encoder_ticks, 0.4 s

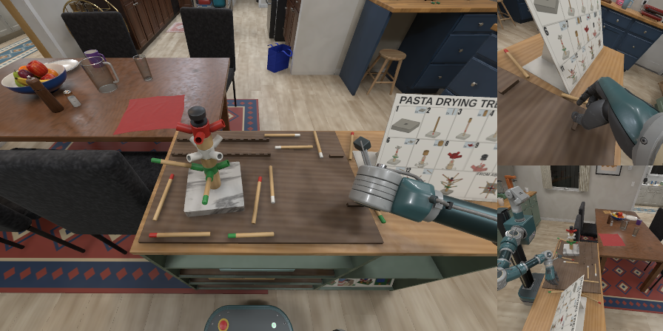R joints 68 78 -84 137 38 -103 151, 415 -336 61, 37 2 -93, 6 -100 1, 7, tips 15 31 124, 15 63 126, 7 44 74, -10 40 66, -21 39 60. Torso joints 617. Base. Head 0 50. Camera 129 -4 534, 64 0 -77, 0 -100 0
2818,2940,1090,3604,2479,871,3762,7,15,31,124,15,63,126,7,44,74,-10,40,66,-21,39,60,617,0,0,2048,2048,2617

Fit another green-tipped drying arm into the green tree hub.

2759,3126,1061,3636,2418,1060,3685,7,15,32,124,15,63,126,6,43,74,-10,40,66,-21,39,60,617,0,0,2048,2046,2617
